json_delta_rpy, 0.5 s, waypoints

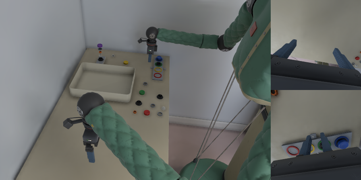R 564 -577 865, -1 0 -100, 0 -100 0, 28. L 717 368 1075, 0 0 -100, 0 -100 0, 110. Base. Camera 543 867 1803, 6 -75 -65, -99 -12 4

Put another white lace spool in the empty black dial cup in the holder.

{"right": {"position": {"x": 187.5, "y": 52.5, "z": -2.1}, "rotation": {"roll": 0.0, "pitch": -0.1, "yaw": 0.0}}, "left": {"position": {"x": -0.3, "y": 0.6, "z": 0.0}}}
